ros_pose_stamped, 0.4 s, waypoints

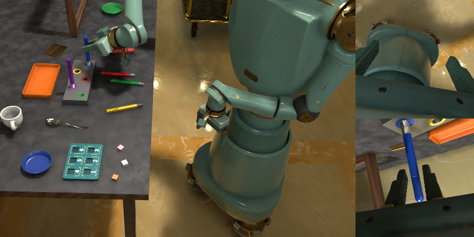R 516 -452 909, 40 -76 -51, 88 47 0, 26. L 284 -22 665, 0 0 -100, 0 -100 0, 110. Camera 1046 564 1712, -49 -50 -72, -76 65 7
right_pose: {position: {x: 0.5155, y: -0.4524, z: 0.9085}, orientation: {x: 0.447, y: 0.744, z: -0.256, w: 0.425}}
right_gripper: {position: 0.0257}
left_pose: {position: {x: 0.2838, y: -0.0224, z: 0.6651}, orientation: {x: -1.000, y: 0.000, z: 0.000, w: 0.000}}
left_gripper: {position: 0.1100}

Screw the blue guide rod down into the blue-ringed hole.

right_pose: {position: {x: 0.5152, y: -0.4528, z: 0.9095}, orientation: {x: 0.457, y: 0.758, z: -0.238, w: 0.400}}
right_gripper: {position: 0.0258}
left_pose: {position: {x: 0.2837, y: -0.0225, z: 0.6648}, orientation: {x: -1.000, y: 0.000, z: 0.000, w: 0.000}}
